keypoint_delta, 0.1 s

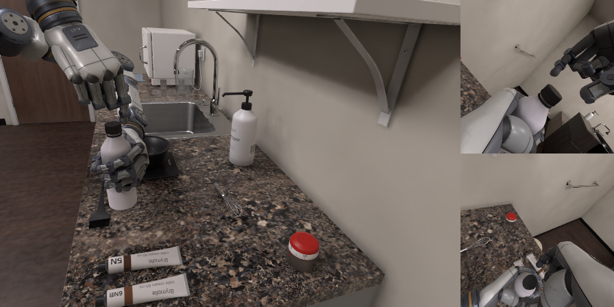R -197 162 479, 0 97 26, 79 16 -60, 36, tips 15 11 125, 15 81 126, 6 44 74, -10 40 66, -21 39 60. L -215 263 441, -43 14 -89, -90 3 44, 4, tips 16 -40 118, 21 -57 121, 4 -60 120, -12 -64 122, -28 -72 109. Camera 1378, 3 44 90, 100 -7 0

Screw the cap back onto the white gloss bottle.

R505505482489486520492491545t500503500i500497500m500500500r500500500l500500500 L508498496482502512472503513t506459474i499526489r500500500l500505500
